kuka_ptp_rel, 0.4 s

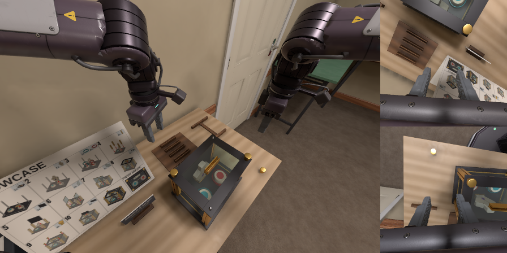R joints 143 35 -135 101 -73 39 85, 487 -228 302, -1 0 -100, -86 51 1, 44. L joints 146 29 -124 114 -68 42 -119, 422 125 315, -1 0 -100, -95 30 0, 44. Torso joints 748. Base. Head 3 46. Camera 136 3 640, 70 4 -72, 5 -100 0

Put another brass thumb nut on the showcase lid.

R: PTP_REL {A1 2.30, A2 2.56, A3 -5.16, A4 -1.44, A5 -0.16, A6 -0.03, A7 -28.49}
L: PTP_REL {A1 2.73, A2 9.57, A3 -3.20, A4 2.61, A5 -6.67, A6 -1.84, A7 33.03}
